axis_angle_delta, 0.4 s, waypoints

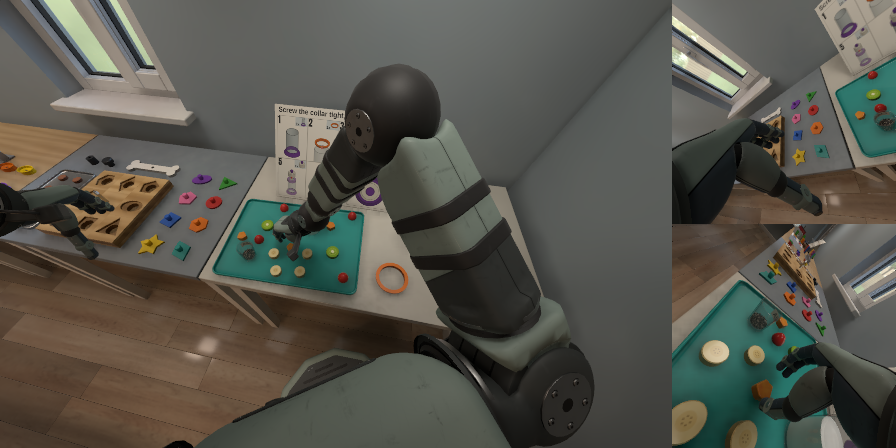R 488 -12 52, -1 1 -100, 80 61 0, 39, tips 13 14 105, 20 65 105, 5 66 105, -9 34 55. L 462 280 299, 0 -1 -100, -100 0 0, 81, tips 13 10 103, 18 -89 104, 3 -89 105, -11 -90 102. Base. Head -20 54. Camera 122 -23 612, 55 -20 -81, -34 -94 0

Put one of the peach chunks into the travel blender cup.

right position: 0.4 0.1 -3.3; rotation: 0.25 -0.96 -0.10 0.1; gripper: 3.5; thumb: 0.0 0.1 0.0; index: 0.0 -0.2 0.0; middle: 0.0 -0.2 0.0; ring: 0.0 0.0 0.0
left position: 0.1 0.0 0.0; rotation: 0.89 0.45 0.05 0.5
base: 0.0 0.0 0.0
